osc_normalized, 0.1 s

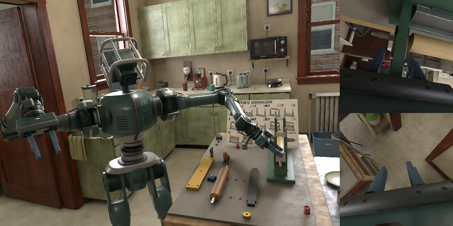R 531 -386 388, 62 17 -76, 26 -97 0, 45. L 518 547 149, 53 54 -65, -71 71 0, 51. Base. Camera 1396 -335 655, -90 37 -23, 40 91 -10

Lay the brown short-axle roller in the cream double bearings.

[0.000, 0.000, 0.000, 0.000, 0.000, 0.000, 0.18, 0.000, 0.000, 0.000, 0.000, 0.000, 0.000, -0.07, 0.000, 0.000, 0.000]
